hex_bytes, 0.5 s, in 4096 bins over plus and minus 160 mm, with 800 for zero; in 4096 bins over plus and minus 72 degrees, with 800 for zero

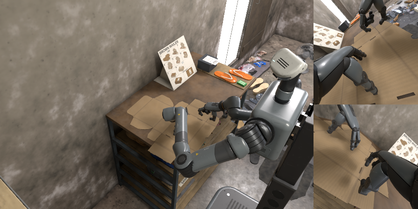R 306 1208 1187, -17 98 9, -83 -19 53, 27, tips 17 16 110, 27 76 111, 6 44 74, -13 40 66. L 132 1225 1119, 1 100 0, -48 0 -88, 96, tips 17 13 122, 29 -106 123, 6 -107 125, -18 -107 121. Base. Camera 1249, 0 68 73, 100 0 0

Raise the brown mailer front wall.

A085588BA6E4851693B538017C87E08068357E48008008138007FF81378E8327FA7FF8007F2000800800800800800800800800800800800800800800800
